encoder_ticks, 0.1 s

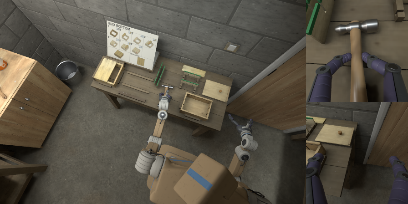R joints 11 -6 -6 119 7 -75 78, 519 -213 205, 81 12 -57, 14 -99 0, 126, tips 0 -75 146, 0 73 146. L joints 19 0 5 77 10 -53 80, 568 345 27, 66 13 -74, 11 -99 -7, 16, tips 0 16 145, 0 -16 146. Torso joints 577. Base. Camera 54 247 1385, 29 12 -95, 36 -93 -1
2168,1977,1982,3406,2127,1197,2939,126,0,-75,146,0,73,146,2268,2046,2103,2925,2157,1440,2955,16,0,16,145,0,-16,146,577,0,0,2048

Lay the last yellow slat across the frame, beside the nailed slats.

2168,1977,1982,3407,2127,1197,2939,126,0,-75,146,0,74,146,2285,2087,1931,2923,2345,1422,2902,1,0,-10,131,0,22,123,577,0,0,2048
